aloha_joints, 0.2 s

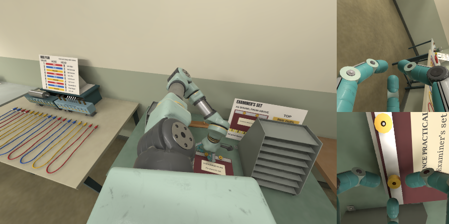R joints -51 88 -90 128 -43 -72 113, -175 -429 102, 0 0 -100, 76 66 0, 39, tips 0 -28 132, 24 14 132, -24 13 132. L joints -6 49 -32 129 -11 -61 -93, 461 287 162, 94 0 -34, 34 0 94, 17, tips 0 17 147, 14 -9 147, -15 -8 147. Torso joints 483. Base. Head -86 42. Camera 27 -85 726, 5 -74 -67, -100 -7 0
[-0.105, 0.857, -0.552, 2.253, -0.186, -1.061, -1.620, 0.12, 0.000, 0.017, 0.147, 0.014, -0.009, 0.147, -0.015, -0.008, 0.147, -0.895, 1.544, -1.576, 2.232, -0.752, -1.257, 1.965, 0.27, 0.000, -0.028, 0.132, 0.024, 0.014, 0.132, -0.024, 0.013, 0.132, 0.483, 0.000, 0.000, 0.000, -1.499, 0.731]

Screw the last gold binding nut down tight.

[-0.105, 0.857, -0.552, 2.253, -0.186, -1.061, -1.620, 0.12, 0.000, 0.017, 0.146, 0.014, -0.009, 0.147, -0.015, -0.008, 0.147, -0.960, 1.621, -1.640, 2.260, -0.847, -1.346, 2.090, 0.31, 0.000, -0.030, 0.132, 0.026, 0.015, 0.132, -0.025, 0.015, 0.132, 0.483, 0.000, 0.000, 0.000, -1.499, 0.731]
